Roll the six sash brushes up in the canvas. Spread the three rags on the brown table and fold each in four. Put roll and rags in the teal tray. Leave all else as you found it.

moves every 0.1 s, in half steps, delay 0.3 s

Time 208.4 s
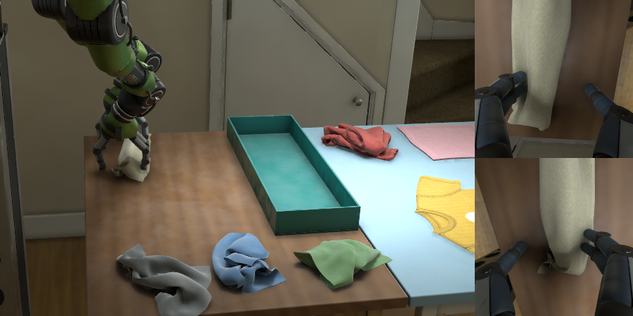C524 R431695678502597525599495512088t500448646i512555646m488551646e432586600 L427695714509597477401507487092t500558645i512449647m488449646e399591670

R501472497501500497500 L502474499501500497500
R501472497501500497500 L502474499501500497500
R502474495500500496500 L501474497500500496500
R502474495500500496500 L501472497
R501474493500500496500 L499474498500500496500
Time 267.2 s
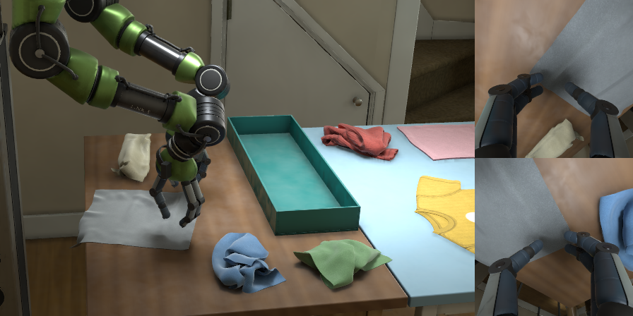C524 R472687594500600500588499452032t500475645i512524646m488524647e413591566 L473687640500600500414500449032t500525645i512476646m488476647e416591674

R496506500 L497506499
R496514500 L497514499
R497524499 L497524499
R498530501 L497530499
R497536499 L499536498
R496536500 L498536497
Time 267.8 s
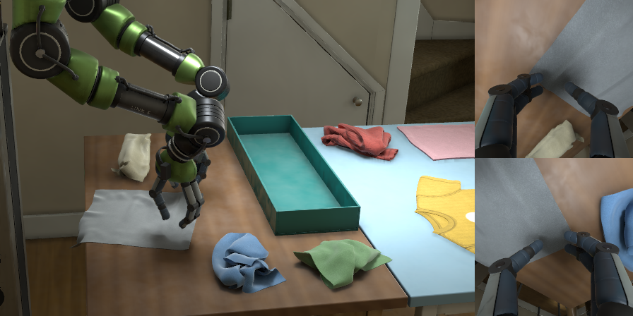C524 R471689594500600500588499452032t500475645i512524646m488524647e414591567 L473689640500600500414500449032t500525645i512476646m488476647e417590674

R497530499 L496530497
R498522501 L497522499
R499512503 L502512503
R507504508 L504504507
R514500513500498500500 L510502513500498500500
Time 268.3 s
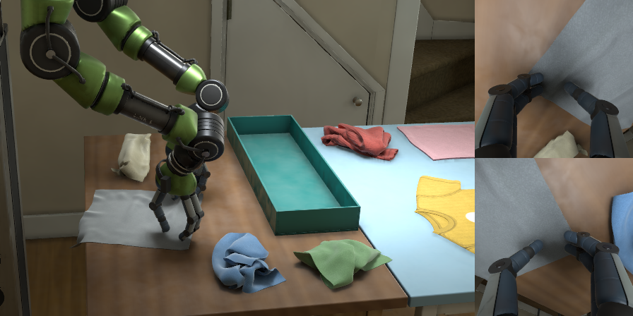C524 R471696594500600500588499452032t500475645i512524646m488524647e418591568 L473696639500600500414500449032t500525645i512476646m488476647e422590672

R520500516 L512502516500496500500
R523500517500496500500 L516502521
R522500519 L516500521500496500500m500498500
R524500518500496500500 L516500521
R522500519m500501500 L516500521500496500500
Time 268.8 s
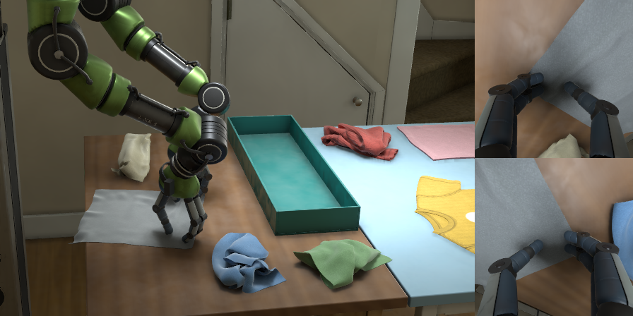C524 R474697596500600499588499453032t500475645i512524646m488523646e422591569 L474697641500600500415500448031t500525645i512476646m488477646e424589672

R522500519500496500500 L515500519m500498501
R521500518t500500501i500501501 L515500519500496500500
R524500518 L516500521i500500501
R524500518502498499500 L516502521500496500500m500498501
R524500518502496499500t500501500 L516502521
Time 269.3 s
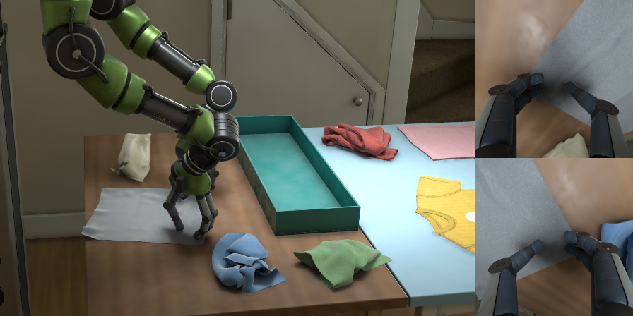C524 R479697600500600499589499455032t500475645i512523646m488524646e429591571 L478697646500600500416500446032t500525645i512476646m488476646e427588672

R521500518500496500500 L515502519i500499500
R518500515 L513502515500498500500m500497501
R514500513500498500500i500501500 L511500512i500498500
R508500507 L505500509500498500500
Li500498500m500496501
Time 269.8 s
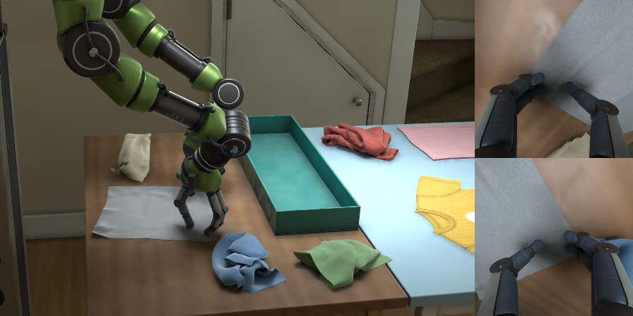C524 R485697604500600500590499457032t500475646i512524647m488524646e435591573 L482697650500600500417500444031t500525645i512478646m488477646e431588673

L498502501
Ri500501500
Rt500499500 Li500500501
Rt500495500i500505500m500504500 L497500499t500504500i500496500m500492501
R497490499t500494500i500506500 L497492499t500505500i500495500m500491501
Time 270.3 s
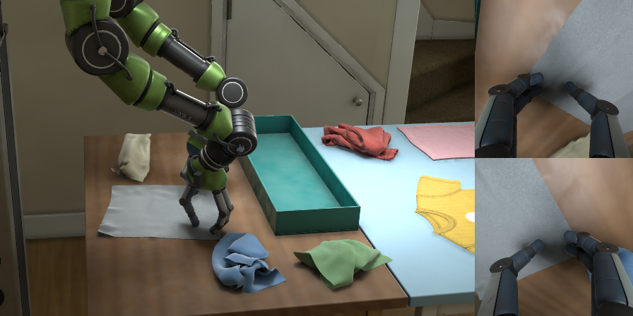C524 R487697606500600500591500458032t500475646i512524647m488524646e437591574 L484697651500600500418500443032t500525645i512476646m488476646e432587673

R495478498499496498500 L496482500501504497500
R488464495498492497500i500502500 L489466501503508496500t500501500i500498500
R480456493497488495500t500501500i500499500 L483456503502514495500m500502499
R471454489499484494500t500501500 L475452505502520495500i500501500
R465456487499482494500 L469454506502526495500m500503499
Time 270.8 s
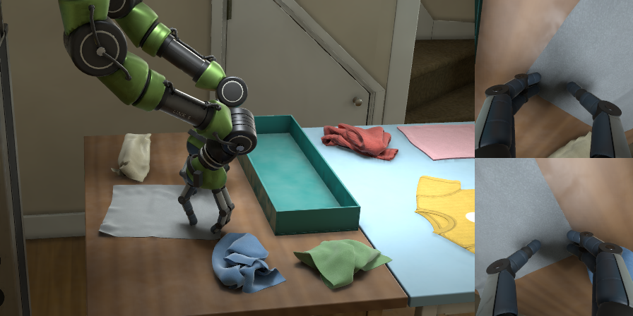C524 R486695605501600500591499459042t500470646i512529647m488528646e433591573 L484695651501600500417501444043t500530645i512471646m488468647e428588674

R461462483499478494500 L464460506504530495500m500502500
R457466481497476495500 L462466505503534494500
R454472480498474497500 L460472506503536494500
R451476479498474497500 L457476508502536495500
R451480477499472494500 L457478508503536496500
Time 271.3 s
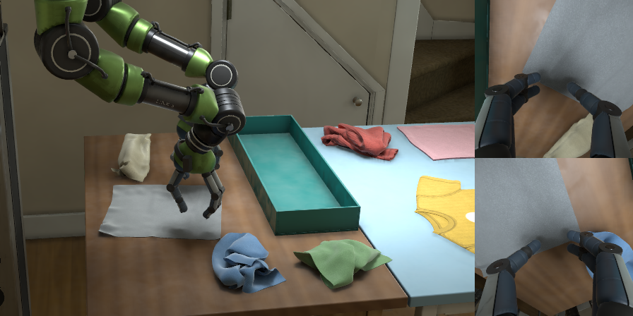C524 R480685602506600499596494472041t500471646i512528647m488528646e420591568 L478686652505600501409505460040t500529645i512472646m488471646e414591676

R451482477499474494500 L457482508503536496500
R458486482500476496500 L464486506503530496500
R467490486499482498500 L471492505501524497500
R482494492499490498500 L483494503
R491498496
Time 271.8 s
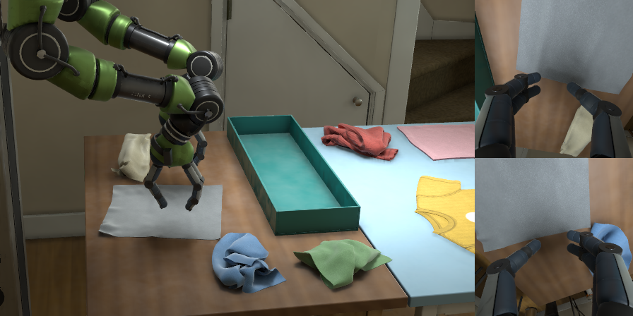C524 R469680598510600499599490492040t500471646i512528647m488528646e409590562 L469681654510600501401510487040t500529645i512472646m488472647e403591679

hold
hold
R495506503499500503500 L496506500501502502500
R490512503500500504500 L492514502500504504500
R487522505499498507500 L489524504499504507500
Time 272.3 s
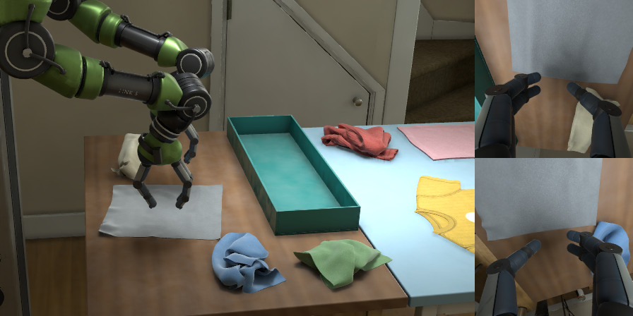C524 R466680596511599500599489498040t500471646i512528647m488528646e407589560 L466680655511599500401511495040t500529645i512472646m488472647e401591679

R483530507500498509500 L487530505500504509500
R484536509500500509500 L486536503500506509500
R486538508500500509500 L486538503500506509500
R490538506499500507500 L489540504499504507500
R489538504501498506500 L490538503498502505500
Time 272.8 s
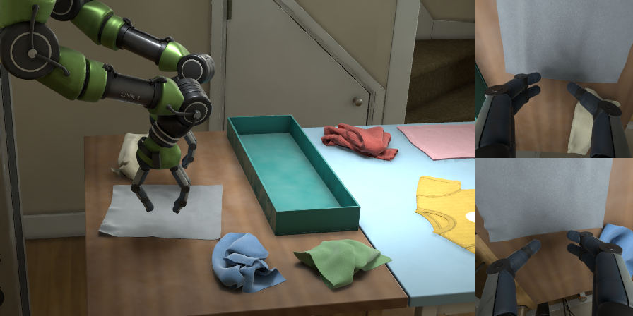C524 R464684597506600499600494499040t500471646i512528647m488528646e410590561 L464684655506600500400506498040t500529645i512472646m488472647e404591678

R493540504500500504500 L492540502500502504500
R492540502 L494538501
R497534502501500502500 L496532500
R496524500 L497524499
R497514499 L498514501
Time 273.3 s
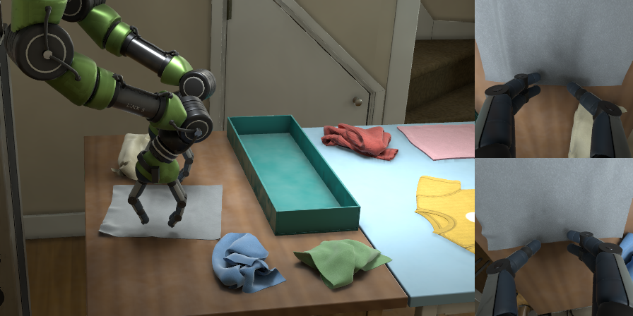C524 R462693598501600499600499499040t500471646i512528647m488528646e415591564 L462693656501600500400501500040t500529645i512472646m488472647e410591677

hold
hold
hold
Rt500505500i500492500m500492500 Lt500492500i500508500m500508500
Ri500490500m500490500 Lt500498500i500502500m500502500
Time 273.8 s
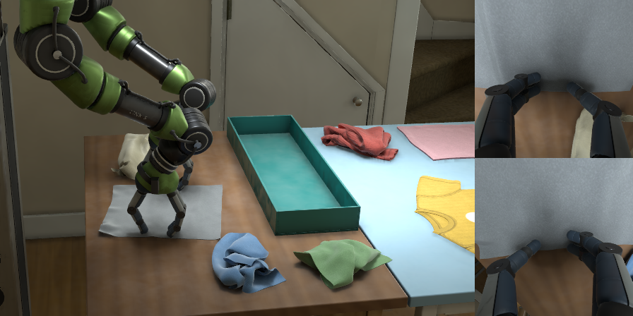C524 R461697599500600500600500500040t500471646i512528647m488528646e417591565 L462697656500600500400500501040t500529645i512472646m488472647e412591676

Rt500505500i500495500m500496500 Lt500493498i500505499m500506499
Rt500505500i500495500m500495500 Lt500488496i500509497m500509497
Rt500505500 Lt500487496i500510497m500510497
Rt500503499i500498499m500498500 Lm500508498
Rt500508497i500494498m500495498 Lt500495499i500505499m500505499
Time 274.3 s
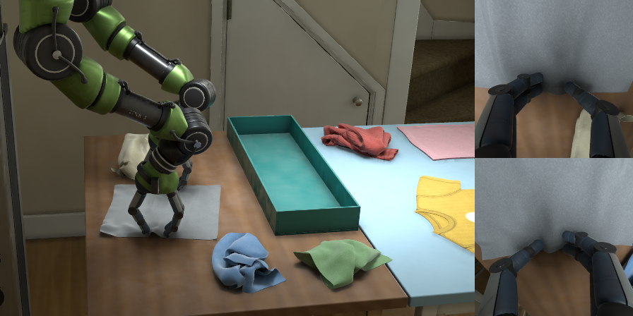C524 R461697599500600500600500500028t500476646i512521647m488521646e417591565 L462697656500600500400500501029t500523644i512477646m488477646e412591676

Rt500512496i500490497m500491497 Lt500496500i500504500m500504500
Rt500511496 Li500504500m500504500
Rt500506498m500494499 Lt500497500i500504500
Rt500501500i500498500m500498500 Lt500499501i500502501
Rt500497502i500501501m500501501 Lt500502502i500500501m500500501
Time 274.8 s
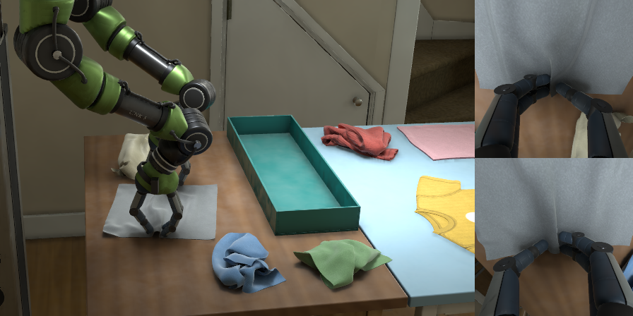C524 R461697599500600500600500500008t500487642i512512644m488513644e417591565 L462698656501600500400501501006t500510641i512487644m488487644e412591676

Rt500496503m500502502 Lt500503502i500498501m500499502
Rt500496502i500502501 Lt500503502i500498501m500498502
Ri500502501m500502501 Lt500503501
Rt500494502i500508502m500506501 Lt500502501
Lt500502501i500499501m500498501
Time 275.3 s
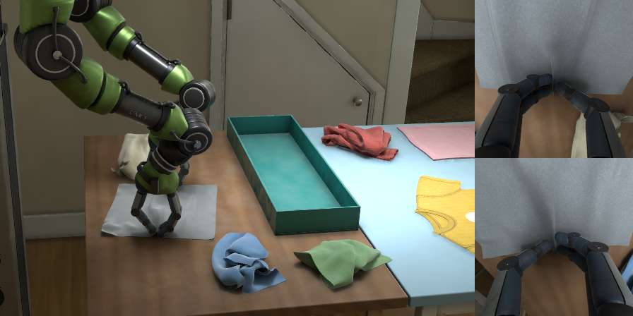C524 R461697599500600500600500500008t500487644i512511645m488512646e417591565 L462698656501600500400501501006t500511644i512488645m488488645e412591676

Rt500495501i500505501m500505501 Lt500502501i500498501
Rt500496501m500504501
hold
Lt500502501
R498500501t500496501i500502500m500503500
R498498501t500487500i500510500m500512500
R498496501t500486500i500509500m500513500
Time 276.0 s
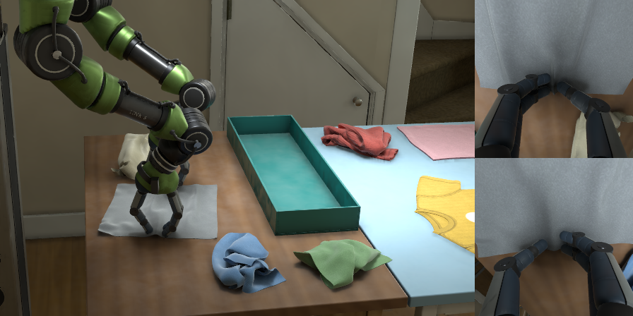C524 R461697599500600500600500500019t500481645i512517646m488518647e417591565 L462697656501600500400501501009t500513644i512486646m488487646e412591676

R497494499t500488500m500508500
Rt500497500m500501500
Rt500503500m500498500
R498500501
Rt500503500
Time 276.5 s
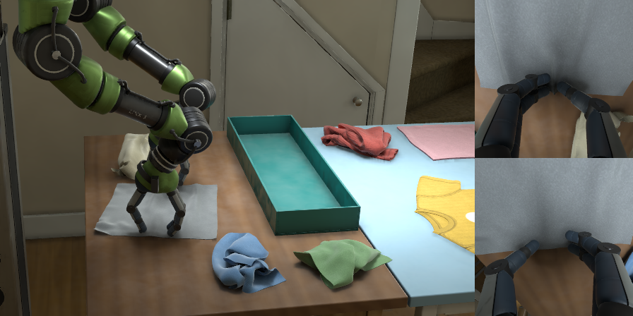C524 R461696599500600500600500500044t500467646i512526647m488529647e417591565 L462697656501600500400501501010t500513645i512486646m488487646e412591676

Rt500502500
R500502500
R500504500
R498506501
R497506499
hold
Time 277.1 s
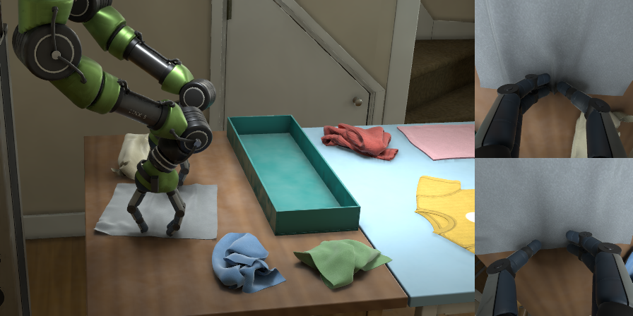C524 R461697599500600500600500500038t500472646i512527647m488527647e417591565 L462697656501600500400501501010t500513645i512486646m488487646e412591676

hold
Rt500501500i500498500m500498500
Rt500505500i500495500m500495500 Lt500498500i500502500m500501500
L499502498t500494498i500505499m500504499
Ri500495500m500495500 Lt500490496i500509497m500508497
Rt500504500i500495500m500495500 Lt500490496i500509497m500508497
Rt500504500i500495500 Lm500506498
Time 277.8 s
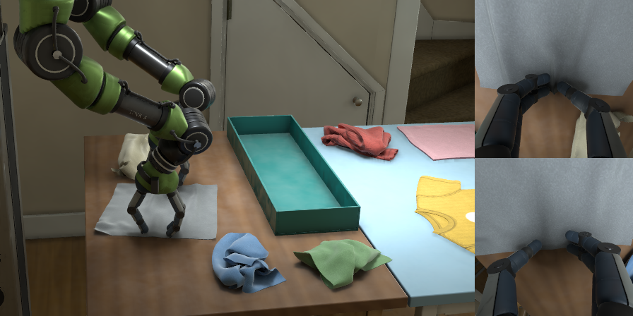C524 R461697599500600500600500500034t500474645i512524647m488525646e417591565 L461697656501600500400501501008t500512644i512487646m488487646e412591676

Rt500504500i500495500m500496500 Lt500495498m500505499
Rt500504500i500495500m500496500 Li500505498
Rt500504500i500495500m500496500
Rt500504500i500495500m500496500 Lt500494498i500506498
Rt500504500i500495500m500496500
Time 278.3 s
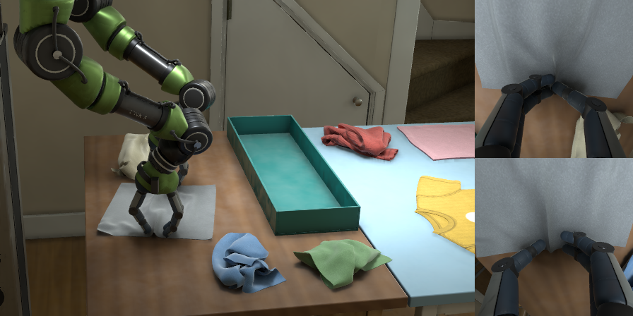C524 R461697599500600500600500500022t500480645i512517647m488519646e417591565 L462698656501600500400501501000t500506642i512492645m488493644e412591676

Ri500495500m500496500 L498500501m500505498
Rt500503500i500495500m500496500
Rt500503501i500495500m500496501
Rt500503501i500495500m500496501 Lt500493497
Rt500504500i500495500m500496500
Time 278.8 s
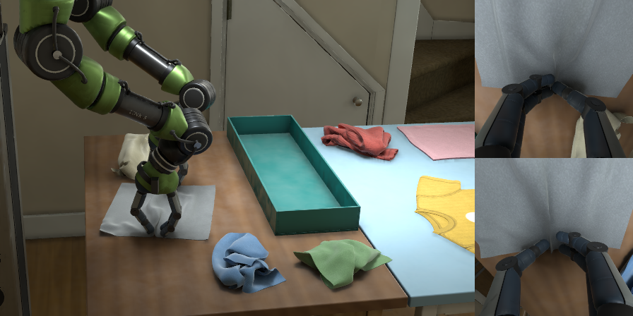C524 R461697599500600500600500500010t500485645i512510646m488513646e417591565 L462698656501600500400501501000t500506643i512492645m488493645e412591676

R500506500t500505500i500495500m500495500
Rt500505500i500495500m500494500
Rt500504500i500495500
Rt500499500m500494500
R497506499t500502499i500498499m500498499
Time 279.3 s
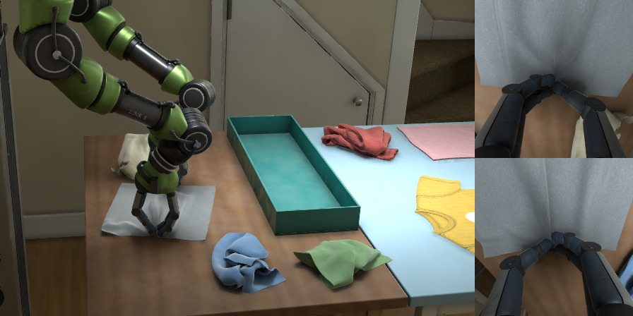C524 R461697599500600500600500500000t500489645i512505647m488509647e417591565 L461698656501600500400501501000t500506643i512492645m488493645e412591676

Rt500508497i500494497m500494497 L500498500
R495498498t500513495i500491496m500492496 L500494500
R497490499t500515494i500489495m500489495 L498486501
R500476500500500496500 L497476499499500498500
R500464500501500493500t500513494 L497468499500498496500
R500460500501498493500 L497462499501498493500
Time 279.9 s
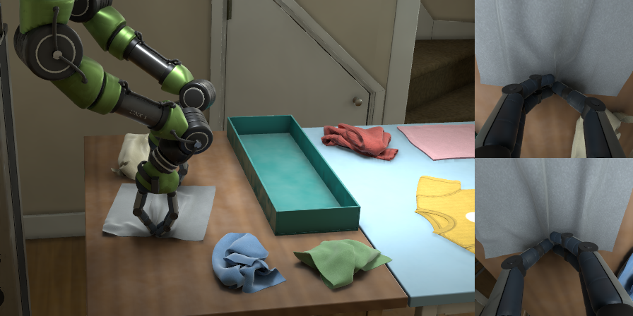C524 R461697599500600500600500500000t500491645i512503647m488504646e417591565 L462697656501600500400501501000t500506643i512492645m488493645e411591676

R502458499501498493500 L498462501501498493500
R505458502500498491500 L498462501501498493500
R507458501500498491500 L501464502500498491500
R508460502500496488500 L503462501500498491500
R510460501500496488500 L503462501500498491500
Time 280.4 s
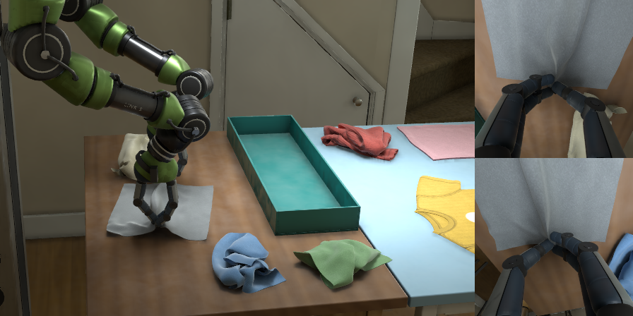C524 R462689599505600500600495500000t500491645i512503647m488503646e411590561 L462690656504600500400504500000t500506643i512492645m488493645e404591678

R513460502500496488500 L504462500501496490500
R513462502500496488500 L503464501500496488500
R514462501500496488500 L505464502500496488500
R515464503500496488500 L504464503500496488500
R517464502500496488500 L506464503500496488500
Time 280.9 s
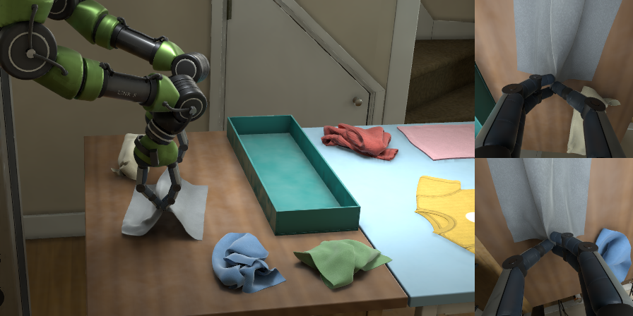C524 R465680599513599501599487503000t500491645i512503647m488503646e406589558 L463681656512599501401512497000t500506643i512492645m488493645e397591681

R521464504500496488500 L508464502502496487500
R523466503501494486500 L511464503502494487500
R524468505501494486500 L513466502501494486500
R525470504500494488500 L514468504499494487500
R528472505500494488500 L516468505499494487500
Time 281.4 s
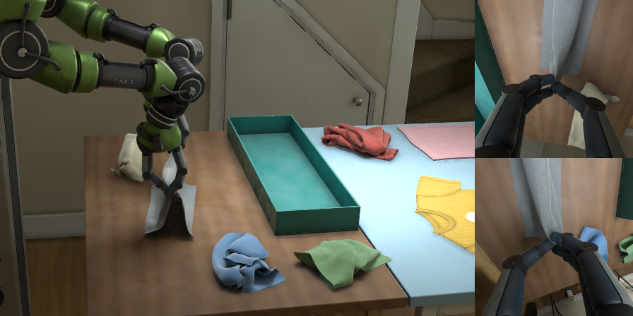C524 R469672600521598502598479506000t500491645i512503647m488503646e404588556 L464674657520598501402520495000t500506643i512492645m488493645e392590682

R531474506500494488500 L519470505502492487500
R531478506501494490500 L521474504502492487500
R530484504501494493500 L520480503501494490500
R523490503500496496500 L517486502501496493500
R513494502500498496500 L511492503
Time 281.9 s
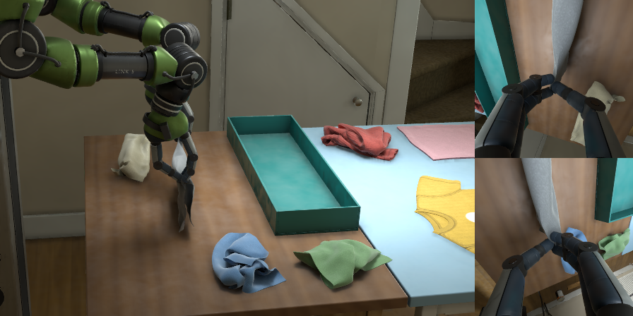C524 R476665601531595504594469511000t500491645i512503647m488503646e404588556 L469666658530595504405531489000t500506643i512492645m488493645e388590684

hold
hold
hold
hold
hold
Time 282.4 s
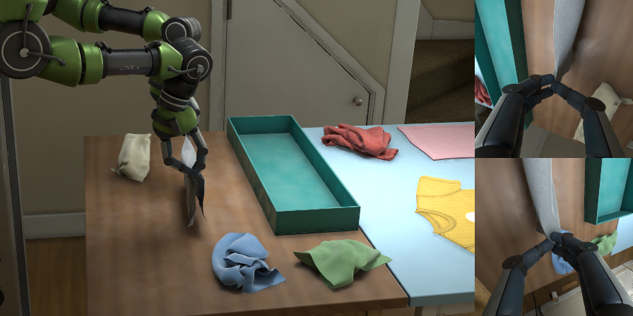C524 R480663602534594505593465513000t500491645i512503647m488503646e405588557 L472664658534594505407534487000t500505643i512492645m488493645e388590683

hold
hold
hold
hold
hold
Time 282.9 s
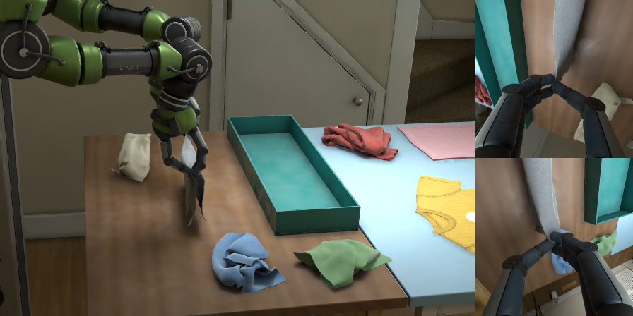C524 R480663602534594505593465513000t500491645i512503647m488503646e405588557 L472664658534594505407534487000t500505643i512492645m488493645e388590683

hold
hold
hold
hold
hold
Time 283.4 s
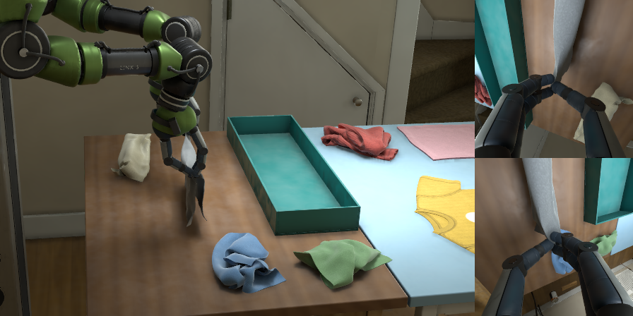C524 R480663602534594505593465513000t500491645i512503647m488503646e405588557 L472664658534594505407534487000t500505643i512492645m488493645e388590683

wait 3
R495504498 L492504498
R489510497500498500500 L486510496499498498500
R482520496501498497500 L479518496501498497500
R475526496 L475524496501498497500
R472530495501498497500 L469528494501498497500
R472530495501498497500 L468530495500498496500
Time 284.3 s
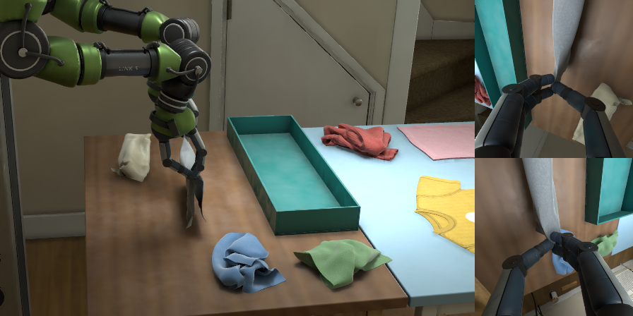C524 R478665601535594505593465513000t500491645i512503647m488503646e404588556 L470665658535594505407535487000t500505643i512492645m488493645e387589684

R474530494501498497500 L469530494
R472530495501498497500 L469530494
R471528493501498497500 L469530494499498498500
R471528493501498497500 L469530494501498497500
R472530495501498497500 L469528494501498497500
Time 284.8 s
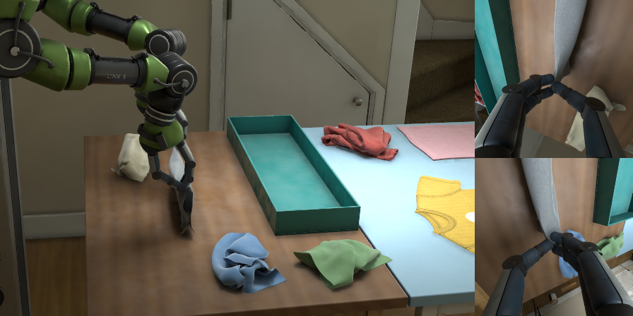C524 R473672600537593506592463514000t500491645i512503647m488503646e401587553 L464672657537593506408537486000t500505643i512492645m488493645e383588687

R472530495501498497500 L468528495501498497500
R472530495 L468528493
R472528495501498497500 L469530494
R471528493 L469530494499500498500
R471528493 L469528494
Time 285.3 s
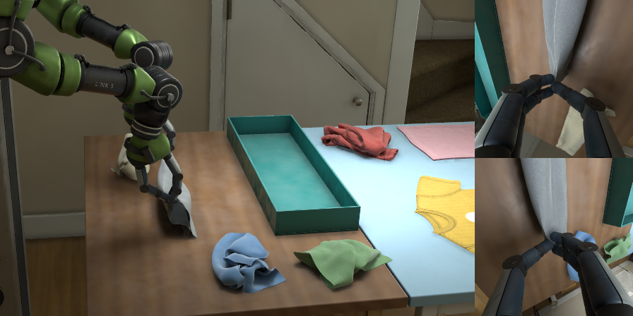C524 R466679599539592506591461516000t500491645i512503647m488503646e400585549 L457679656538592507409539484000t500505643i512492645m488493645e380587691

R471528493502498499500 L467528494501498497500
R469528494501498497500 L467526494
R469526494 L467526494
R469526494 L468526493499500498500
R469526494502500499500 L468526493
